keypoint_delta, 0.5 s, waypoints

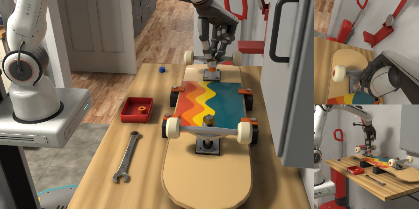R 172 431 1080, 0 99 -16, 71 11 70, 8, tips 22 52 177, 34 80 178, 9 82 179, -14 60 80, -31 59 73. Base. Camera 573, -2 50 87, 100 4 0

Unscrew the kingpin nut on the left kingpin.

R500500501495499497508500499t500497500i499503500m500503500r500500501l500500500 B500500500
